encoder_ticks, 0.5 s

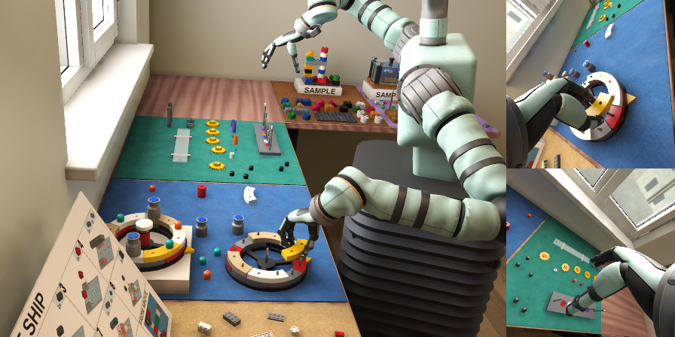R joints 110 65 -75 130 -138 102 -121, 447 -107 1056, 0 0 -100, 100 0 0, 81, tips 13 -10 103, 18 89 104, 3 90 105. L joints -37 47 34 129 95 -71 -6, 263 437 821, 0 0 -100, -92 38 0, 21, tips 12 -22 104, 18 -56 105, 3 -57 105. Torso joints 209. Base. Camera 162 1348 1428, 21 -88 -43, -96 -26 8
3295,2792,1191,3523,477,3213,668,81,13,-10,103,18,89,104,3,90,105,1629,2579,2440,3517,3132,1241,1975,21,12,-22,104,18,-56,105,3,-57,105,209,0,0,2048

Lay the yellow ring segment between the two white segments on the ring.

3295,2792,1191,3523,477,3213,668,81,13,-10,103,18,89,104,3,90,105,1621,2537,2434,3520,3052,1264,2033,7,13,-36,100,17,-48,102,3,-51,103,209,0,0,2048
